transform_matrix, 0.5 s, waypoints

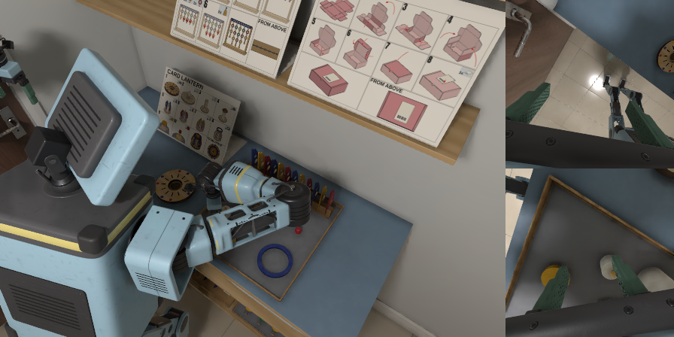R 362 -225 81, 0 1 -100, 93 37 1, 62. L 377 414 463, 0 1 -100, 0 -100 -1, 110. Base. Camera -287 -538 1157, 63 17 -76, 26 -97 0
right matrix: -0.368 0.930 0.005 0.362 0.930 0.368 0.007 -0.225 0.005 0.007 -1.000 0.081; gripper: 0.062
left matrix: 1.000 0.003 -0.002 0.377 0.003 -1.000 0.011 0.414 -0.002 -0.011 -1.000 0.463; gripper: 0.110
base: 0.000 0.000 0.000

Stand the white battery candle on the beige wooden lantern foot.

right matrix: -0.834 0.552 0.008 0.395 0.552 0.834 0.009 -0.240 -0.002 0.012 -1.000 0.077
left matrix: 1.000 0.003 -0.002 0.377 0.003 -1.000 0.010 0.414 -0.002 -0.010 -1.000 0.463
